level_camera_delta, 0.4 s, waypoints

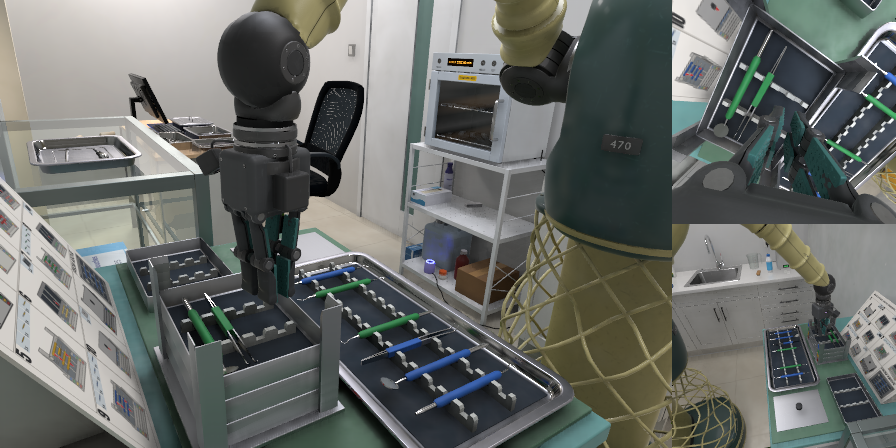R -69 241 460, 0 100 -1, 68 1 73, 12. Camera 375, 1 35 94, 100 -3 0

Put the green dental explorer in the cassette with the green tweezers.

R584500543500440500500
